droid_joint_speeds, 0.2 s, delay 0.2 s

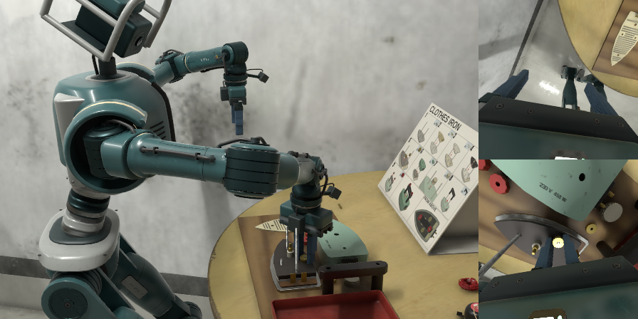R joints 95 41 -113 104 89 -70 20, 441 -174 832, -1 0 -100, 68 -74 -1, 20. L joints 95 74 -78 126 -78 103 -126, 340 297 1008, 0 1 -100, 0 -100 -1, 110. Torso joints 356. Base. Camera 203 -1235 1467, 9 93 -35, 99 -10 -4

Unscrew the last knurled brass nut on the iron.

[-0.03, 0.00, 0.03, 0.00, -0.02, -0.02, -2.01, 1.00, -0.01, 0.00, 0.00, 0.00, -0.01, -0.01, 0.00, 0.00, 0.002, 0.000, 0.000, 0.00]
